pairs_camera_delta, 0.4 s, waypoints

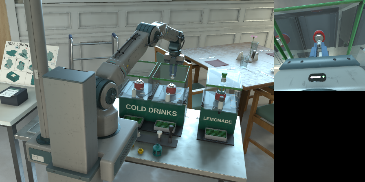R 212 -100 1708, -3 91 42, 96 14 -22, 13. Base. Camera 1620, 3 -91 -42

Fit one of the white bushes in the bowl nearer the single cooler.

position x=-1 y=+25 z=+12 rotation rx=-0.3 ry=+0.1 rz=-0.1 grip=-13 | base forward=+0 left=+0 turn_left=+0.0
